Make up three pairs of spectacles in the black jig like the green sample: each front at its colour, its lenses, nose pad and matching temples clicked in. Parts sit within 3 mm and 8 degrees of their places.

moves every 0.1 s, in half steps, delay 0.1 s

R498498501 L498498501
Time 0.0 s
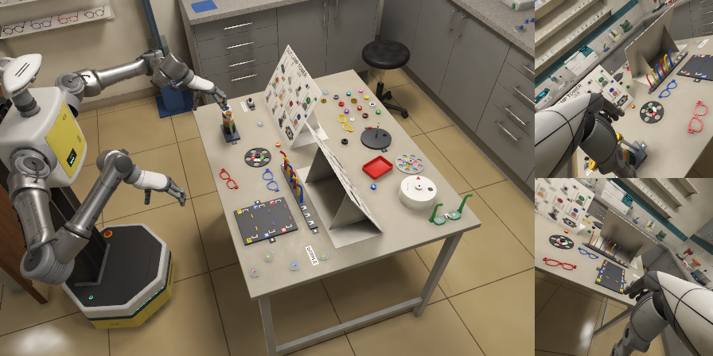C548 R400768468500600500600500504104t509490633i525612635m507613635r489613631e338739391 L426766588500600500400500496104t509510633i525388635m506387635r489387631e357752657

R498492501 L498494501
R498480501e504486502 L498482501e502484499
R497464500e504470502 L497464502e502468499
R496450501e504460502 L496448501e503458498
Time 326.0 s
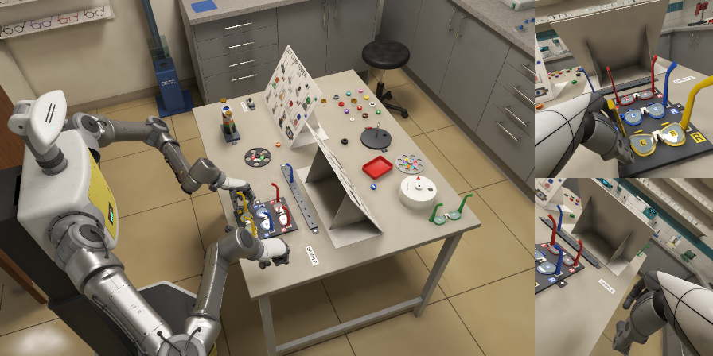C548 R492789416500600500590500543012t516531622i518571623m507546580r489543571e442730320 L462817494515593465408500460000t518460622i519437623m507452568r488454560e369776565

hold
Lt502486494i502514493r500500501
Lt504478490i504521488
L497502500t503476489i504522487m500499500
L497508500t504476489
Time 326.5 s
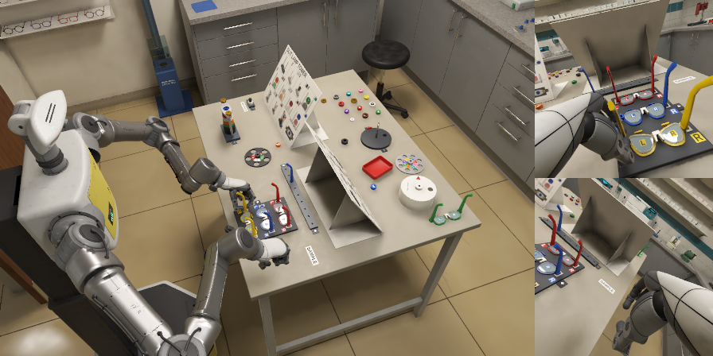C548 R492789416500600500590500543012t516531622i518571623m507546580r489543571e442730320 L462817494515593465408500460000t518460622i519437623m507452568r488454561e369776565

L498510501t504476489r500500499
L498512501t503476489
L498518501t504476489m500500499
L498522501501500502500
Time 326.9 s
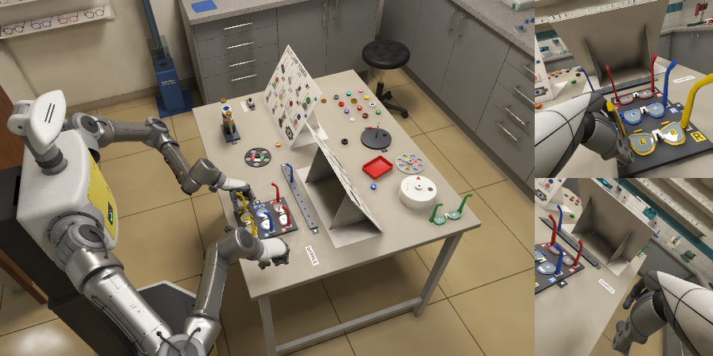C548 R491789416500600500590500543012t516531622i518571623m507546580r489543571e442730320 L462818493516592465408500460000t518460622i519437623m507451568r488454560e369776565

L498524501
L498526501t503476489
Lt503476490
Lt503476490
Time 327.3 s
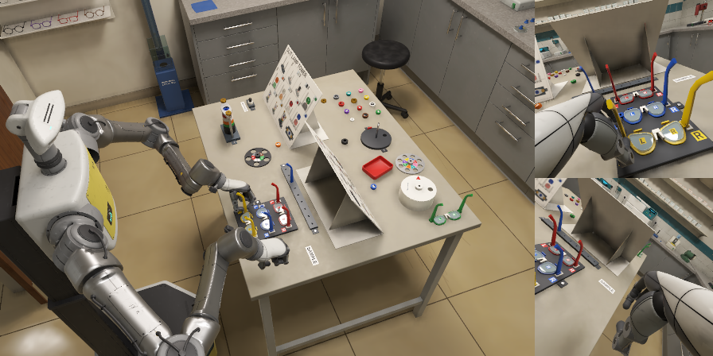C548 R491789416500600500590500543012t516531622i518571623m507546580r489543571e442730320 L462819494516593466408501460000t518461621i520438622m507451567r488454560e368777564

Lt503475490
Lt503475490
Lt503475490
Lt503475490
Lt502481493i503517491
L497518500t501494498i501506498
L496512501t500501500i501500500
L496506501i501499500
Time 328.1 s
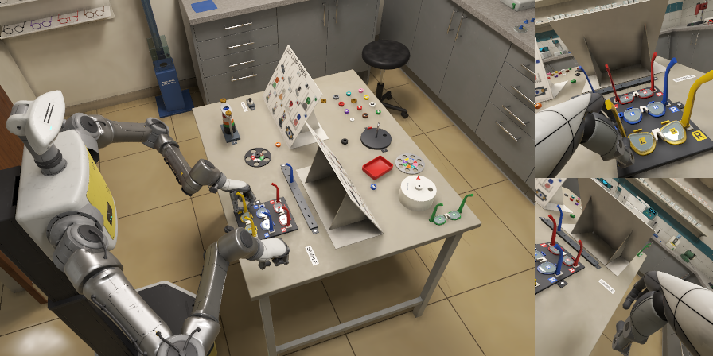C548 R491789416500600500590500543012t516531622i518571623m507546580r489543571e442730320 L462819493515593466408500460001t518461620i519438622m507451567r488454560e369777564

L496498501t500501501
Lt500501500i500499500
Lt499503500i499497500
Lt499506500i498494500m500501504r500501503
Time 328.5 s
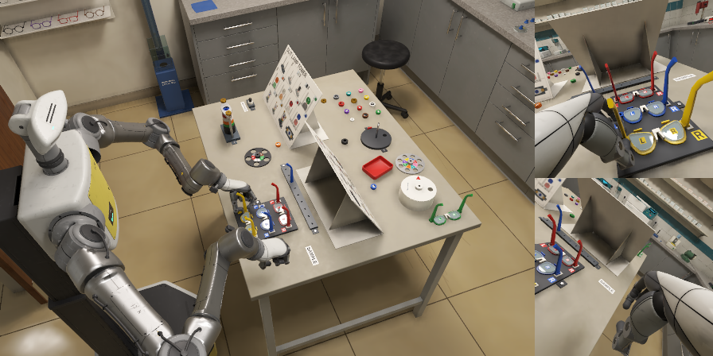C548 R492789416500600500590500543012t516531622i518571623m507546580r489543571e442730320 L462819494515593466408500460003t518463621i520436622m507451567r488454560e369777564

L498498501t499505501i498494501m500502507r501502506
Lm500501509r501502508
Lm500501508r501502507
Lr500501505
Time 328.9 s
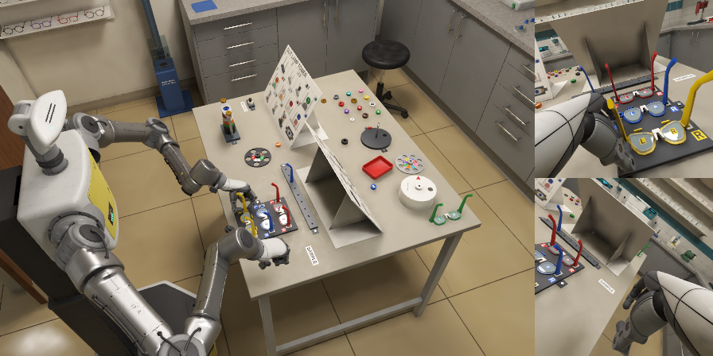C548 R492789416500600500590500543012t516531622i518571623m507546580r489543571e442730320 L462819494515593466408500460011t517468622i518430623m507453575r489456567e368777564

Lm500500503r500500503
L497498502t500501500
L494496512m500499501
L493494525r500500501
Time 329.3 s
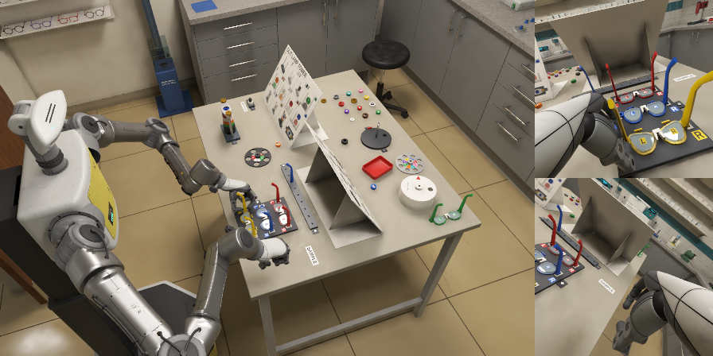C548 R491789416500600500590500543012t516531622i518571623m507546580r489543571e442730320 L462819494515593466408500460011t517469622i518429623m507453579r489457571e368777565

L502492540e493476525
L519492553e500468527
L546494563e512464523
L566496568500502500500e525464517
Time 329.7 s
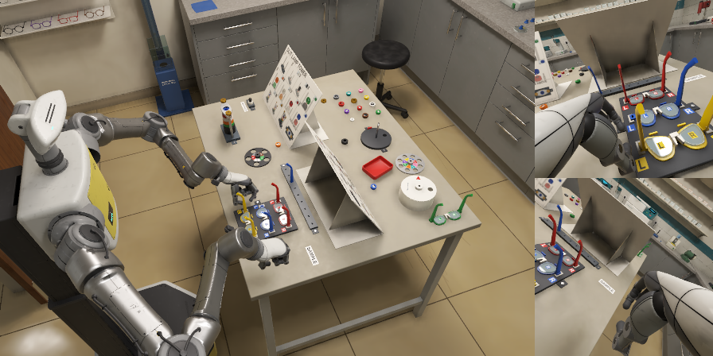C548 R491789416500600500590500543012t516531622i518571623m507546580r489543571e442730320 L464818503515593466408500460012t516469622i518429623m507453580r489457571e367773569

L576498571e533464511
L576496571500502497500e535466507
L575494569500502497500e540466503
L574496568
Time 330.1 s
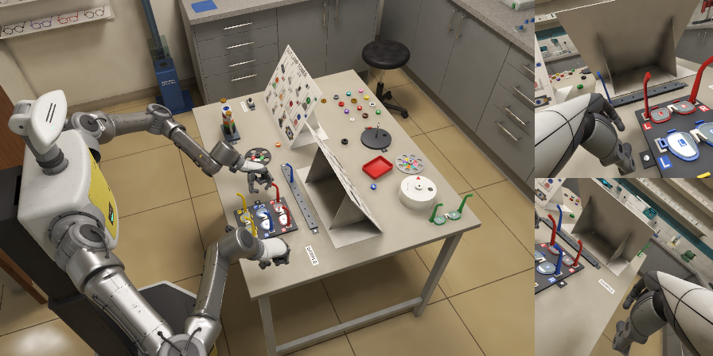C548 R492789416500600500590500543012t516531622i518571623m507546580r489543571e442730320 L478818515514593465408499461012t516469622i518429623m507453580r489457572e372765572

L569496564
L562496559
L558496552502502499500
L554498550
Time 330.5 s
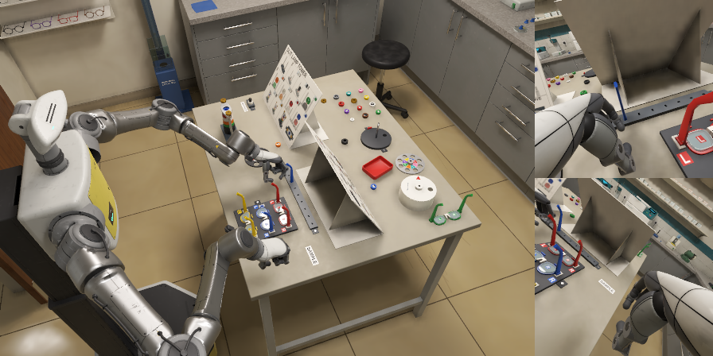C548 R492789416500600500590500543012t516531622i518571623m507546580r489543571e442730320 L494817530514593465407500462012t516469622i518429623m507453580r489457572e380759572

L550500545
L546502536e542480482
L532508514e535492480
L516510495
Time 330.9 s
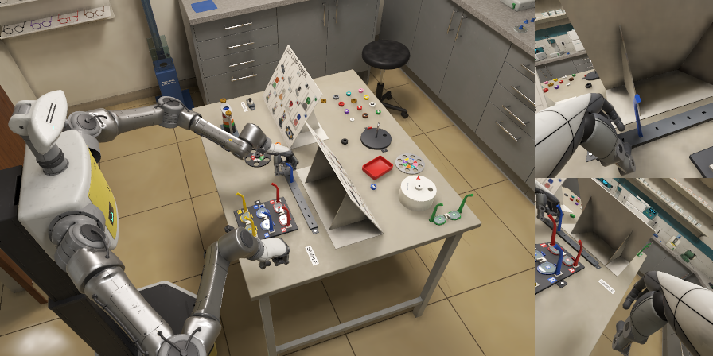C548 R492789416500600500590500543012t516531622i518571623m507546580r489543571e442730319 L505818539514593465407500463012t516469622i518429623m507453580r489457572e388755569

L505508489
L499502496499500498500
hold
hold
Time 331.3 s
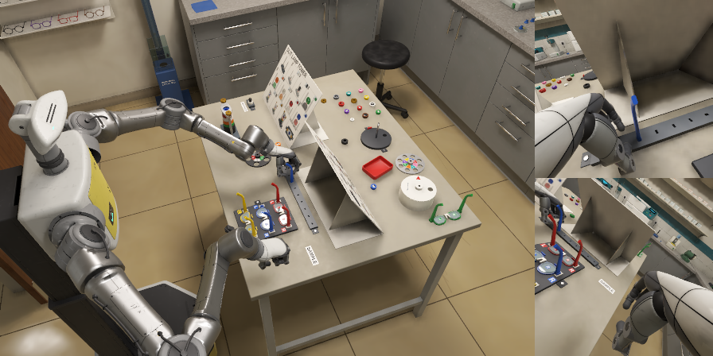C548 R491789416500600500590500543012t516531622i518571623m507546580r489543571e442730319 L507820537514593465407500463012t516469622i518429623m507453580r489457572e390755567

L497498500
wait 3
L500498493
L502498486
L505498479500498500500
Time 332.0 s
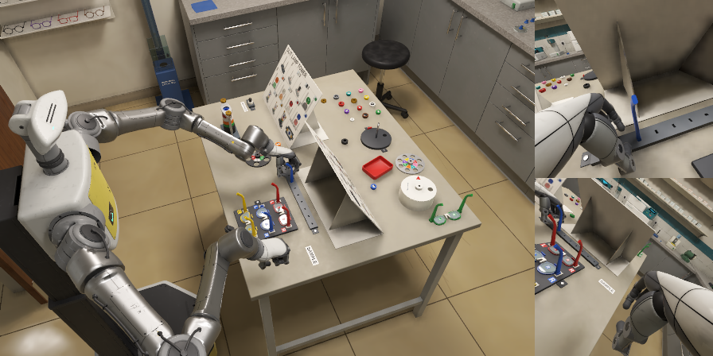C548 R492789416500600500590500543012t516531622i518571623m507546580r489543571e442730319 L507820537514593465407500463012t516469622i518429623m507453580r489457572e390756567

L505498476
L504500478
L503498483
L500498490
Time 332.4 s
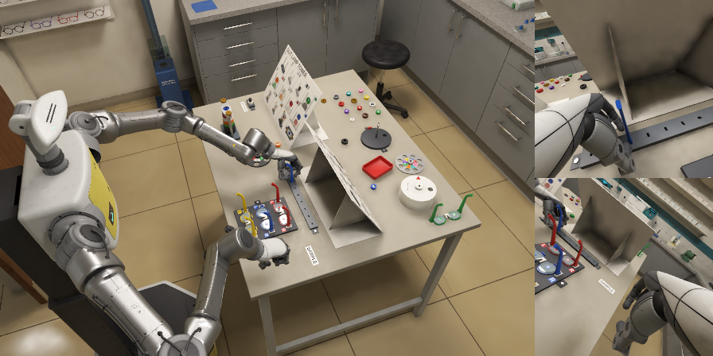C548 R492789416500600500590500543012t516531622i518571623m507546580r489543571e442730319 L508820532514593465407500462012t516469622i518429623m507453580r489457572e392757564

L499498496
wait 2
Lt500499500i500501500
Lt500496501i500504501
hold
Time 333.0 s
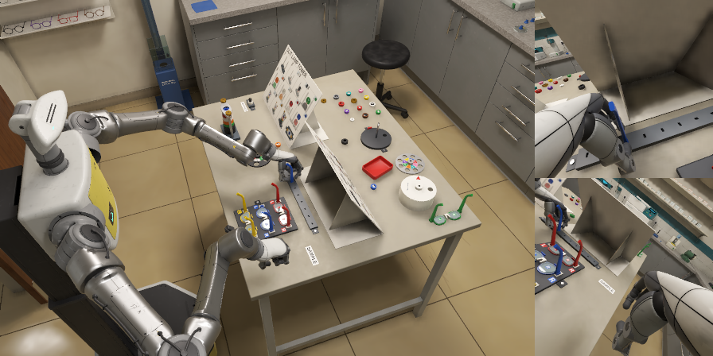C548 R492789416500600500590500543012t516531622i518571623m507546580r489543571e442730319 L509820531514593465407500462012t516469622i518429623m507453580r489457572e393758564

Lt501496500i501505500
Lt501494500i501506500
Lt501494500i501506500
Lt501495500i500505500
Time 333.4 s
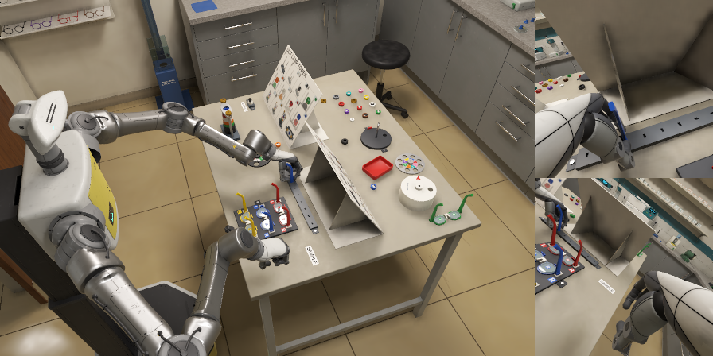C548 R492789416500600500590500543012t516531622i518571623m507546580r489543571e442730319 L509820531514593465407500462004t517464622i519435624m507453580r489457572e393758564

Lt500498499i500502499
Lt501496498i501505497m500500499r500500498
Lt501492497i502508496m500500496r500500497
Lt501491497i502509496r500500497
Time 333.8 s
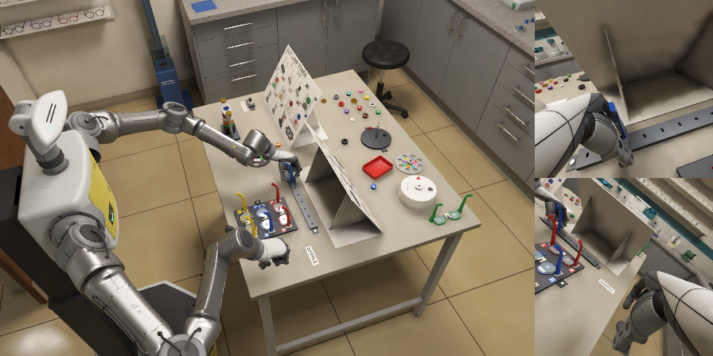C548 R492789416500600500590500543012t516531622i518571623m507546580r489543571e442730319 L509820531514593465407500462001t518462622i519437624m507453580r489457571e393758564

Lt500491497i501509496m500500497r500500497
Lt501491497m500500497r500500497
Lt501491497m500500497r500500497
Lt501491497m500500497r500500497
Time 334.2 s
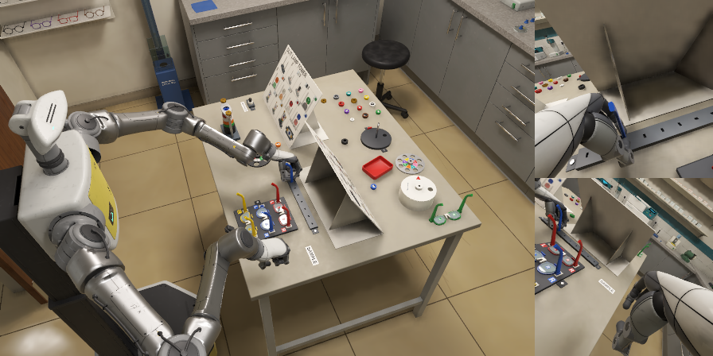C548 R492789416500600500590500543012t516531622i518571623m507546580r489543571e442730319 L509820531514593465407500462000t518461622i519438624m507453575r489456567e393758564

L497496500t501491497m500500497r500499497
L497490500
L497484500t501491497m500500497r500499497
L497478502
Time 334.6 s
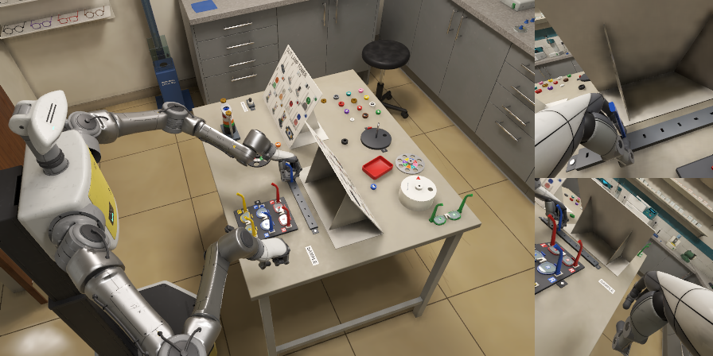C548 R492789416500600500590500543012t516531622i518571623m507546580r489543571e442730319 L509819531514593465407500462000t518461622i519438624m507453571r489456563e393757564

L492472503t501491497m500499497r500499498
L475472489500498500500
L454478467t501491497r499499499
L437488447t501491497r499499499e468516513
